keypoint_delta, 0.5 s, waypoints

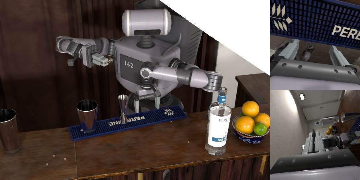R -143 791 1508, 73 -1 -69, 1 100 0, 8. L 48 1044 1514, 1 100 1, -95 1 -32, 93. Camera 1061, 0 53 85, 100 1 0

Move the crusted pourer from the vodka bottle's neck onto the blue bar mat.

R501500500499508499499492499 L508501488498500504501500496
